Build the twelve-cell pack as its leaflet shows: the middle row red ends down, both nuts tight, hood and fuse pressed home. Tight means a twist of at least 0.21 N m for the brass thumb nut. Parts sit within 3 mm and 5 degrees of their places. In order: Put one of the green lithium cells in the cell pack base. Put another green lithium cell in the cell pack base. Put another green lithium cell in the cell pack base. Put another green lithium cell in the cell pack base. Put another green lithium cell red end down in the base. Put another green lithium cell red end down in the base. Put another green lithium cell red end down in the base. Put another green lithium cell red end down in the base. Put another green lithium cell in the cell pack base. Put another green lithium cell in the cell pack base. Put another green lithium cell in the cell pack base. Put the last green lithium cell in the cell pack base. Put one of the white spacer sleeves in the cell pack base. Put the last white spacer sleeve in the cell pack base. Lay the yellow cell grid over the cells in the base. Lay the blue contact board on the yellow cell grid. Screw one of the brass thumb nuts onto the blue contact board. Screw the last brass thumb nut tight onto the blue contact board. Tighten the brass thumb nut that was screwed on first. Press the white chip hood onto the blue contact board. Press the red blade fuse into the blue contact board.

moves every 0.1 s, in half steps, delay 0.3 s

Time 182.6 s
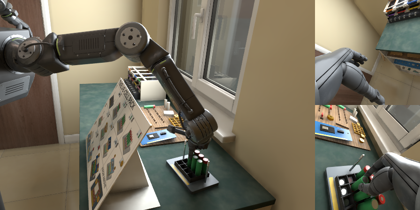C522 R537601408494599511537492592007t513524605i513551606m506538555r492536549l482534545e486513412 L333533542500600500472500404080t513510603i518411604m503410605r489410602l476412586e260481482

Rt500499500i500501500
R497498497t500498500i500501500
Rt500498500i500502500
Rt500498500
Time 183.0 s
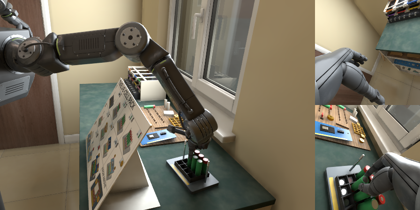C522 R537601408494599511537492592007t513524605i513551606m506538555r492536549l482534545e486513412 L333533542500600500472500404080t513510603i518411604m503410605r489410602l476412586e260480482

Rt500496500i499506500m500500501r500500501l500500501
Rt500498500m500501503r500498503
Rt500500499i500503499m500499505r500499504l500500501
Rt500501500r500499504l500500501
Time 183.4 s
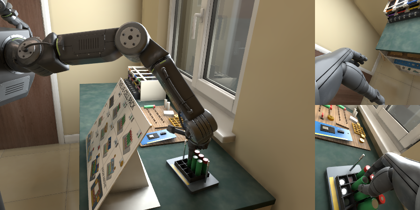C522 R537601408494599511537492592011t513522605i513553606m506538555r492536549l482534545e486514411 L333533542500600500472500404080t513510603i518411604m503410605r489410602l476412586e260480482

Rm499499503r500499502l500500501
R498480499r500500502l500500501
R498450499m500500502l500500501
R492424512501498498500l500500501e486442527
